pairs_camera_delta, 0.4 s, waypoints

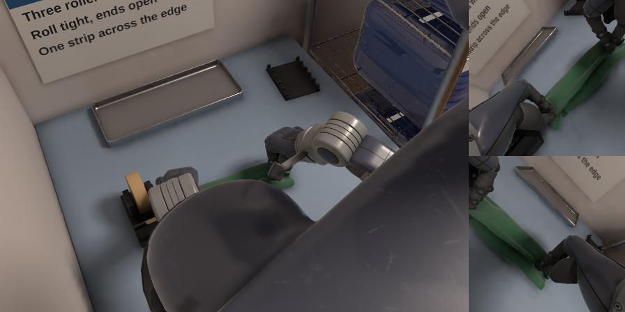R 94 32 955, 2 61 80, -57 -65 51, 0, tips 14 50 123, 24 46 124, 4 51 127, -10 43 56, -22 42 51. L -82 101 905, 2 61 79, 17 78 -60, 0, tips 14 -39 125, 23 -48 125, 8 -50 125, -10 -42 56, -22 -41 51. Base. Camera 1643, -3 -62 -78

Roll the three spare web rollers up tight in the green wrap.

R: position x=+0 y=+2 z=+2 thumb thumb_x=+3 thumb_y=+16 thumb_z=-8 index index_x=-4 index_y=-8 index_z=-3 middle middle_x=+2 middle_y=-11 middle_z=-7 ring ring_x=+0 ring_y=+0 ring_z=+0 little little_x=+0 little_y=+0 little_z=+0 | L: position x=+2 y=+3 z=-2 grip=+23 thumb thumb_x=+2 thumb_y=+11 thumb_z=-1 index index_x=+1 index_y=-18 index_z=+0 middle middle_x=-1 middle_y=-15 middle_z=-1 ring ring_x=+0 ring_y=+2 ring_z=+7 little little_x=+0 little_y=+2 little_z=+6 | base forward=+0 left=+0 turn_left=+0.0
